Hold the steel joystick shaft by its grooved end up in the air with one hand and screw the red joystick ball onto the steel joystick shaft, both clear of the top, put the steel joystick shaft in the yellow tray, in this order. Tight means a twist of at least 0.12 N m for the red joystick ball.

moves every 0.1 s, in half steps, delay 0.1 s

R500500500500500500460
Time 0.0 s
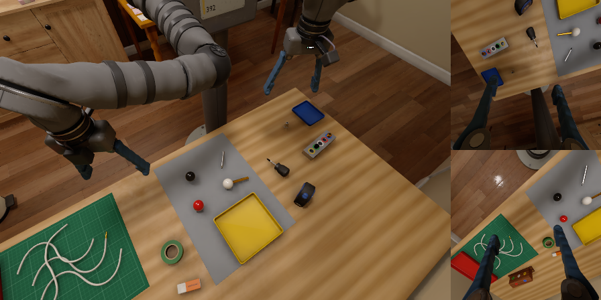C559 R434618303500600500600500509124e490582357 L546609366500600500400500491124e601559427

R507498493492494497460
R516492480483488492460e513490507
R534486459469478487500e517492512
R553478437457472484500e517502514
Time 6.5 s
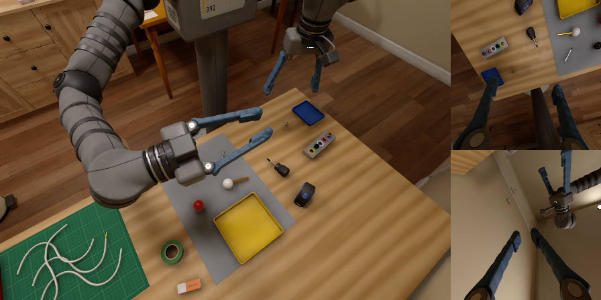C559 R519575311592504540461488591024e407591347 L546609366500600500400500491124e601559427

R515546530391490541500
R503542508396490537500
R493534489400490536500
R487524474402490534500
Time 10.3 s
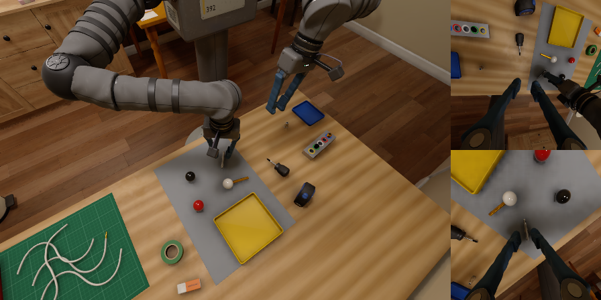C559 R497655337500600500400500506024e414579342 L535616354479596484420474447024e601571427

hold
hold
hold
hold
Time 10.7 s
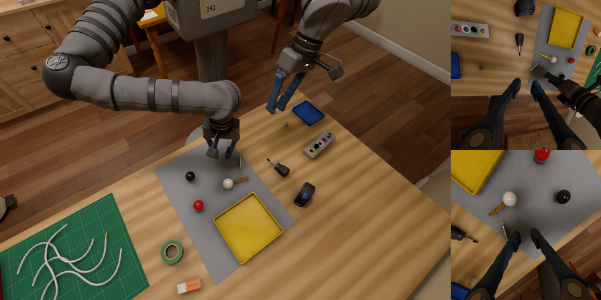C559 R496655337500600500400500506024e414579342 L535616354480596483420474447024e601571427

R514506499 L517500512
R528514497 L532500521
R538520498 L540500524
R536520498 L536500522
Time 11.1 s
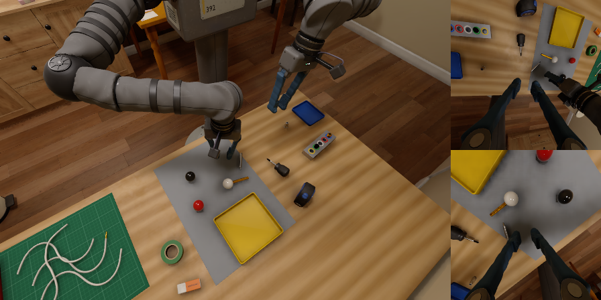C559 R499656337500600500400500507024e418580342 L539616356480596483420474447024e605571430

R532520497 L526500517
R532520497 L519500512
R537528496 L511500507
R543536496 L506500505
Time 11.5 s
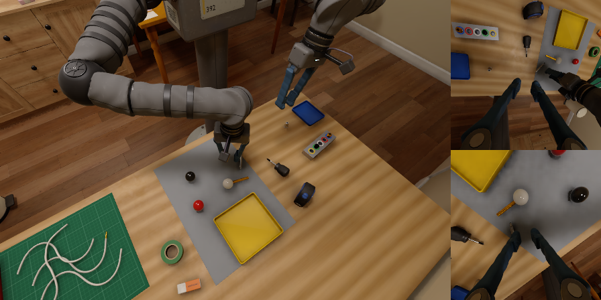C559 R505659336500600500400500507024e424582341 L543616359479596483420474447024e608571433

R541540496
R534540498
R522536498
R514528497
